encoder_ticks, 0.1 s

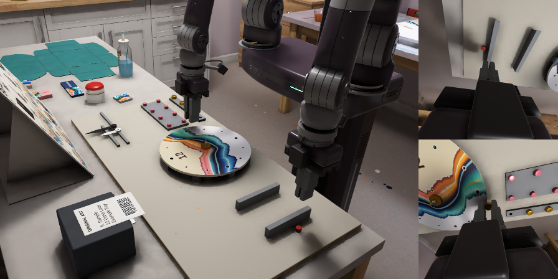R joints -14 15 38 109 -2 17 16, 359 -116 71, 1 -1 -100, -1 -100 1, 16. L joints 23 17 31 109 0 22 -23, 365 317 94, 1 0 -100, 0 -100 0, 3. Torso joints 718. Base. Camera 862 685 562, -50 -70 -51, -83 56 3
1888,2223,2480,3289,2029,2245,2232,16,2308,2245,2397,3287,2048,2303,1789,3,718,0,0,2048

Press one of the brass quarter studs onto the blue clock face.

1847,2292,2438,3192,2045,2310,2258,9,2308,2245,2397,3287,2050,2303,1786,6,719,0,0,2048
